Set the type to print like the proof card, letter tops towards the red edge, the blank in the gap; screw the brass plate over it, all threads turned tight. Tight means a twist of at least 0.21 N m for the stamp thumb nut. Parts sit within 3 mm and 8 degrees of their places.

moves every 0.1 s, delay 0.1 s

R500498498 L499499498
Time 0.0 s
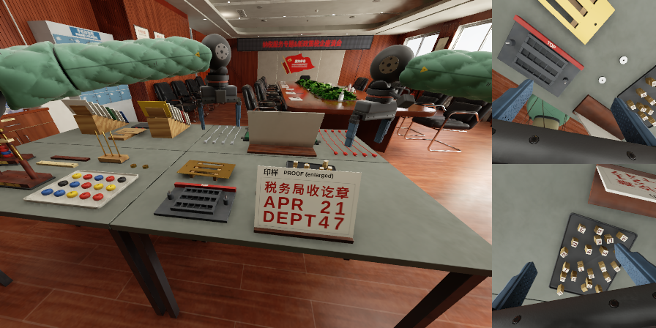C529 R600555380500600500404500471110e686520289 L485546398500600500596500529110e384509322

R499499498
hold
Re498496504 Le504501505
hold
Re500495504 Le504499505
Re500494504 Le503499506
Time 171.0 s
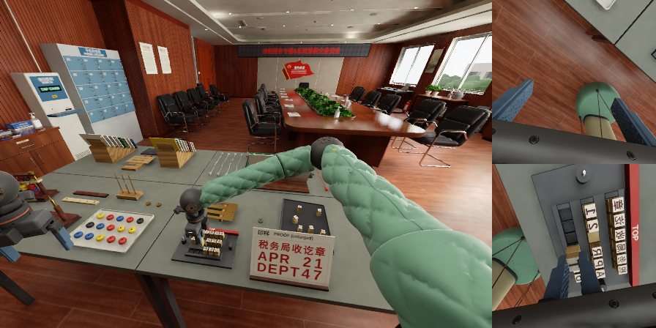C529 R458661370500600500513500599015e578565383 L367614325500600500596499529110e315554210

R501501499500500500500
hold
hold
hold
hold
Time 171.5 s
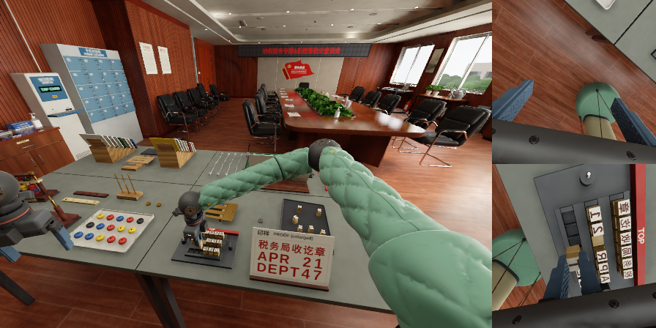C529 R457662369500600500513500599015e576566383 L367614325500600500596500529110e314554210

R502499500
hold
hold
hold
hold
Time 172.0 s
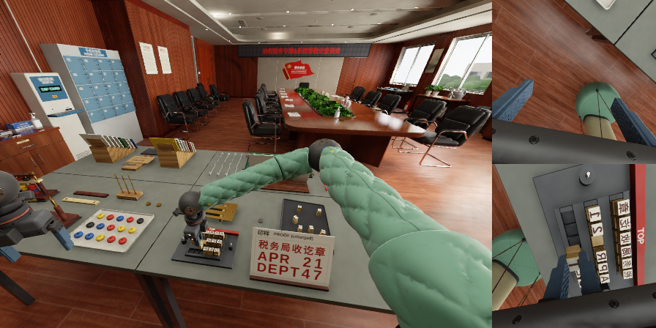C529 R458663369500600500513500599015e577566383 L367614325500600500596500529110e314554210

R501509499
R500519500
R501522500
R501518499
R501513499
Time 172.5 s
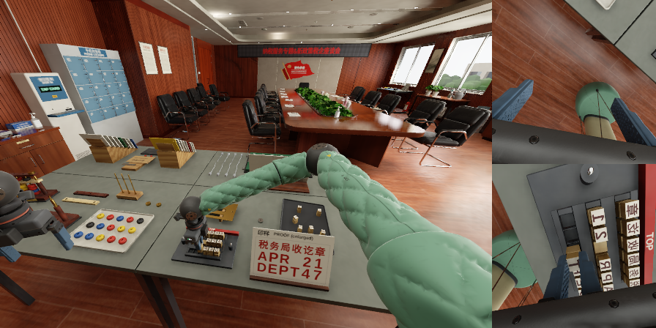C529 R457670370500600500513500599015e576570383 L367614325500600500596500529110e314554210

R501509499
R501507499
R501506499500500500510
R501501499500500500509
hold
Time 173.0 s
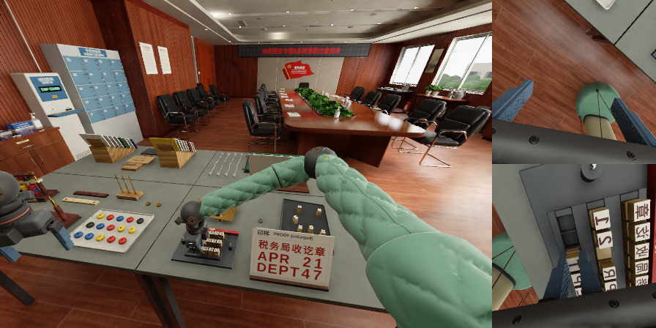C529 R457674370501600500513500599015e574573383 L367614325500600500596500529110e314554210

hold
R501497500
R501491500
R501483499
R501476499
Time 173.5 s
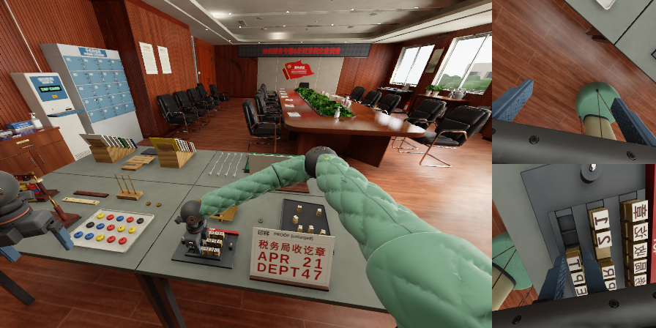C529 R457673370500600500513500599024e575573382 L367614325500600500596500529110e314554209

R504473500500501500500e502485501
R517477503500505500500
R533484506500511500500
R547493509500515500500
R553496512500517500500
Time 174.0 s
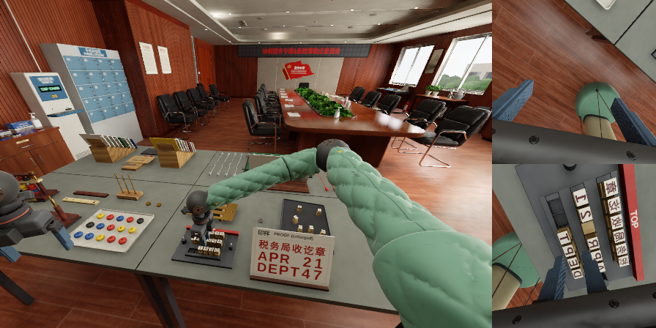C529 R467662371500600500524499597024e584566382 L367614325500600500596499529110e315554210

R555498513500518500500e549500489
R554499514500518500500e547498488
R553499514500518500500e546498486 Le500502507
R553500515500518500500e546501483
R553497517500518500500e545498482
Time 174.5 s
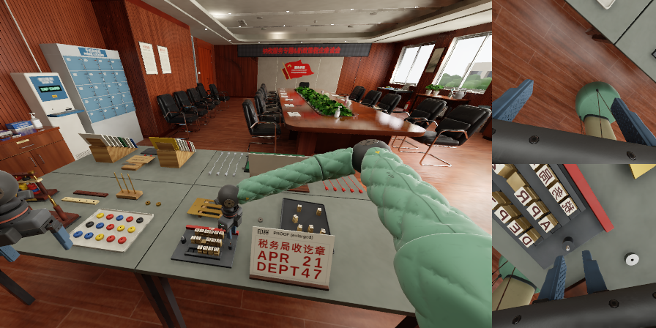C529 R491662378500600500551500586024e610564376 L366614325500600500596500529110e314554209

R554501517500517500500e542501481 Le500502508
R553499518500518500500e541502479
R554496520500518500500e541499477
R554500518500518500500e537502477
R553499518500518500500e534501477
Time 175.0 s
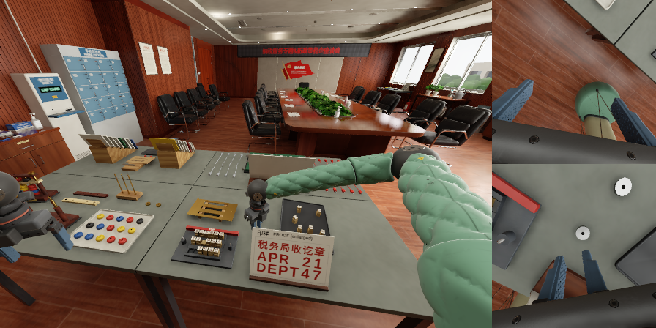C529 R522662389500600500578500562024e636564363 L366615325500600500596500529110e313555209

R553499516500518499500e532500477
R554499516500518499500e531499476
R554499514500518500500e529501475
R555499512500518500500e530500473
R556499508500518500500
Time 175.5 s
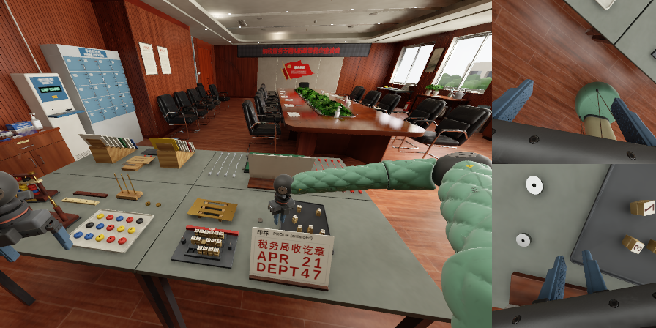C529 R549662398500600500594500533024e655563349 L366614325500600500596500529110e313555209

R555499506500518500500
R556499503500518500500
R555501500500518500500
R550506499500516499500
R543510499500514499500e514502481
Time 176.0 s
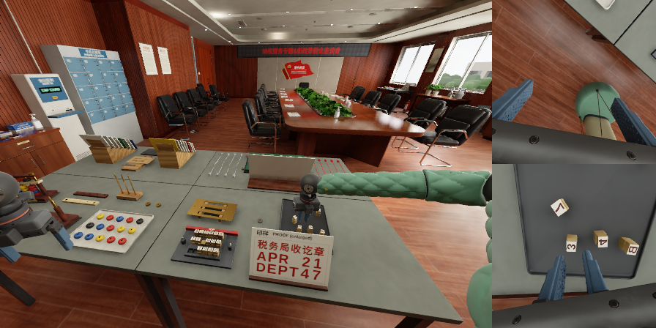C529 R575663401500600500600500504024e672564331 L366614325500600500596500529110e313555210

R526511499500509500500e506499492
R512510499
R503507499
hold
hold
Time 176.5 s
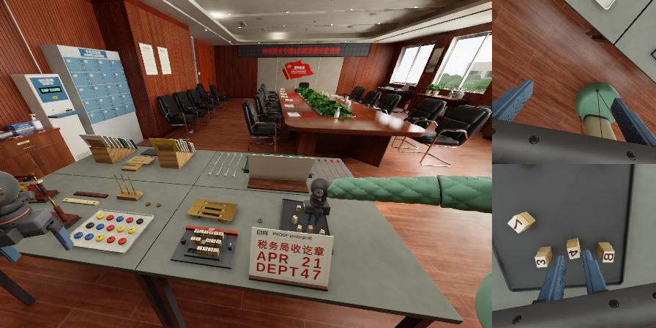C529 R588668401500600500600500490024e676565324 L366614326500600500596500529110e313555210

hold
hold
hold
R499498499
hold
hold
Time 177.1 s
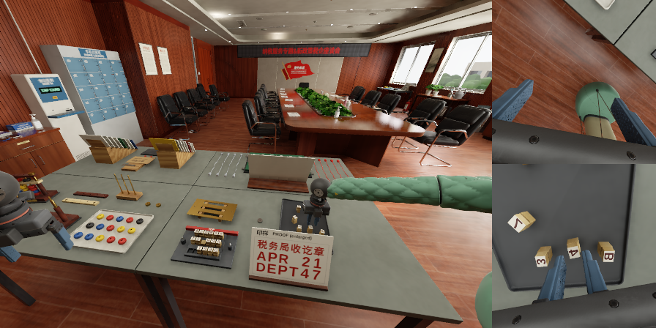C529 R587668401500600500600500490024e676565324 L366614325500600500596500529110e313555210

hold
R500506499501501500500
R500513499
R500517499
R500515500
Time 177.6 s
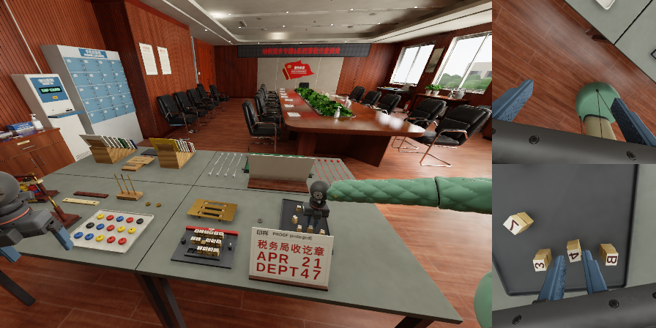C529 R587671400500600500599500489024e676565325 L366614325500600500596500529110e313555210

R500512499
R500505499
R500500499
hold
R501499499500500500476
hold
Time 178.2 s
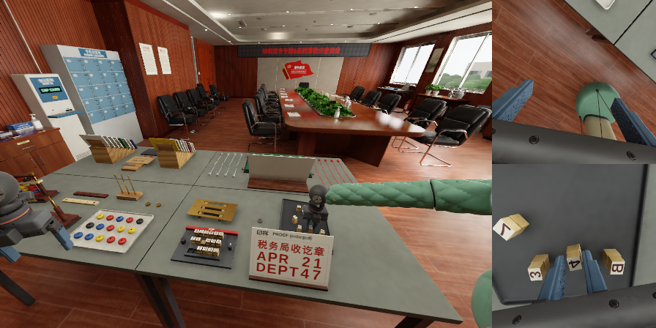C529 R587677400500600500599500489024e675567326 L366614325500600500596500529110e313555210

R500499499
hold
R500494499
R500487499
R500477499
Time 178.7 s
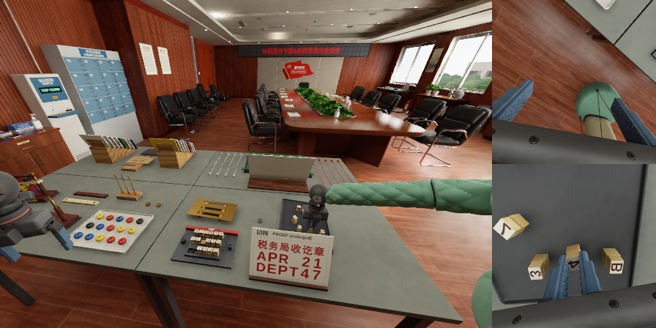C529 R587675400500600500599500489015e675567326 L366614325500600500596500529110e313555210

R500467499
R491462499500497500500
R476466499500493499500e489492516
R460475500500488499500e480492529
R448485501499484500500e471495539
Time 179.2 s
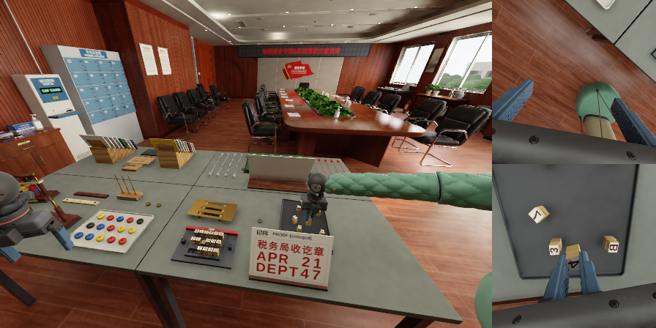C529 R583661401500600501600500494015e676564325 L365614326500600500596500529110e312555210

R444494499499483500500e467500541
R442497497500482500500e464499542
R444499493501482501500e463499539
R443498490500481501500
R445498487500482500500
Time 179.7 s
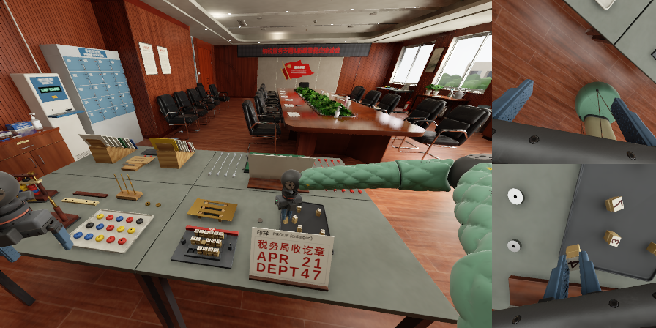C529 R552657399500600500596500528015e661562343 L366614325500600500596500529110e313555209

R444499485500482500500e458502536
R445500484500482501500e456502534
R444499483500481501500e454502533
R446499482500482500500e454501531
R446498480500482500500e450503530
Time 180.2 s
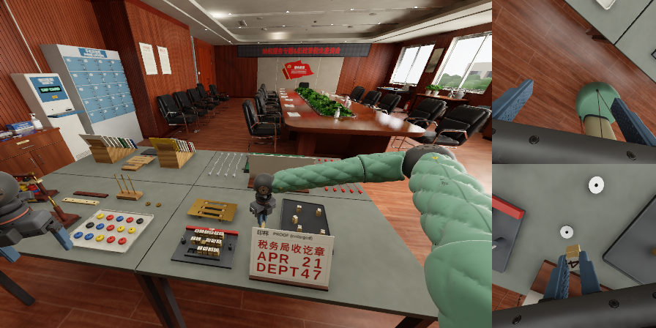C529 R522657391500600500581500558015e641562360 L366614325500600500596500529110e313554209

R446498480500482501500e451504527
R446499480500482501500e448503526
R448499482500482501500
R447500482500482500500
R445498483500482500500
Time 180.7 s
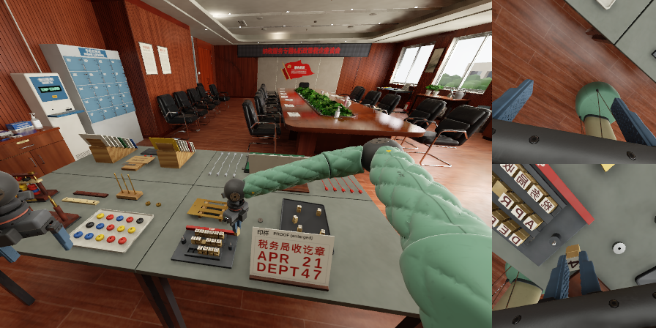C529 R497657382500600500561500579015e616562373 L366614325500600500596500529110e314555209

R446499484500482500500e442503517
R446499485500482501500e441503515 Le500496507
R446499486500482501500e441503512
R449503487500483501500
R451502489500484501500
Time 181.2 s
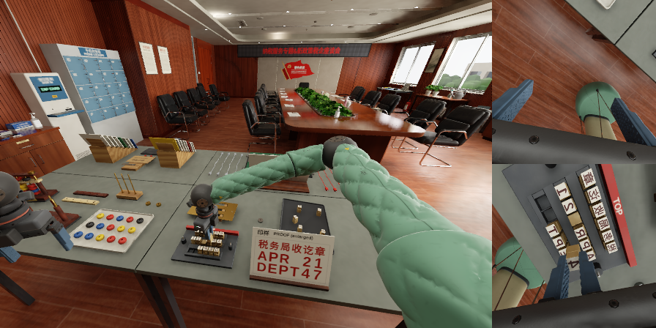C529 R465658373501600500528500596015e588563382 L366614325500600500596500529110e314554209

R465509491500489500500
R480511494501493500500
R493508498
R499503499500499501500
hold
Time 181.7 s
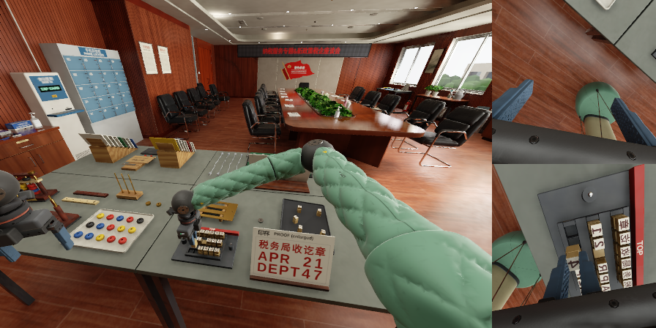C529 R452662370501600501513499599015e571567383 L367614325500600500596500529110e315554210

hold
hold
R501499499
R502499499
R503499499
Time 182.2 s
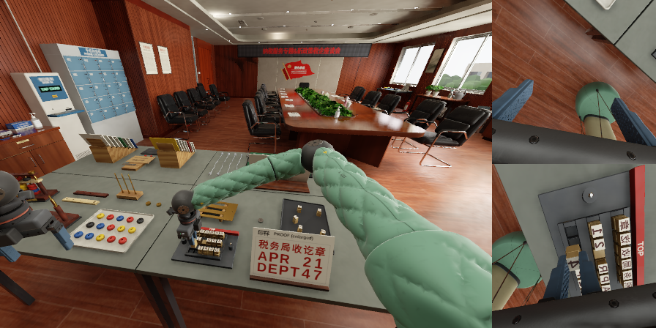C529 R451662370500600500513500599015e571567383 L367614325500600500596500529110e314554210

R503499499
hold
hold
hold
R501509500
R501519500
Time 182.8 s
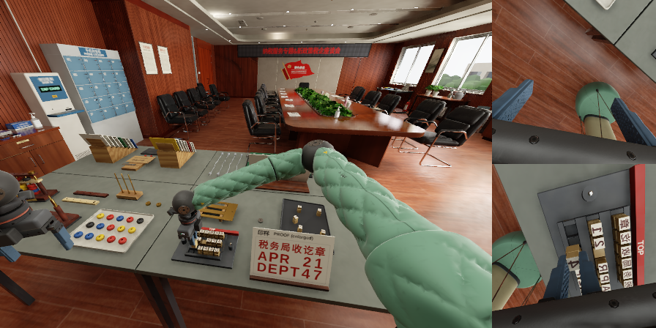C529 R452662370500600500513500599015e571567383 L367614325500600500596500529110e314554210

R501522499
R501517500
R501513500
R501509499e494505500
R501506499e494503500
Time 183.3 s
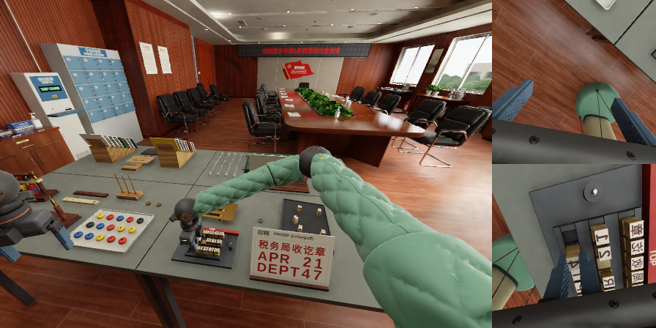C529 R452672370500600500513500599015e570573383 L367614325500600500596500529110e314554210

R501503499500500500510e495504500
R501501499500500500509e494506499
Le500501507
hold
R502498499
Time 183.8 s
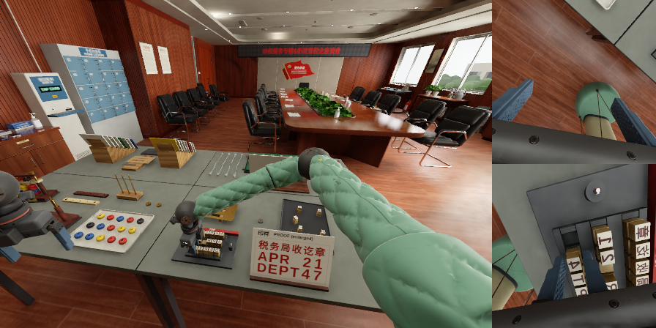C529 R452675370500600500513500599025e569574383 L367615325500600500596500529110e314554210

R501489500
R501484499
R501476499
R504473500
R517477506500504500500e514488500
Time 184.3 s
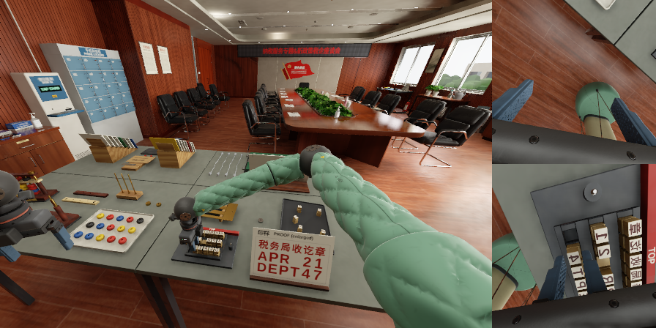C529 R452669370500600500513500599024e570571383 L367614325500600500596500529110e314554209

R534486512500508500500e529492498
R547493516500511500500e541495496 Le500499506
R555496519500513500500e547498493
R555498519500513500500e548500491 Le500503505
R555496521500514500500e549499489
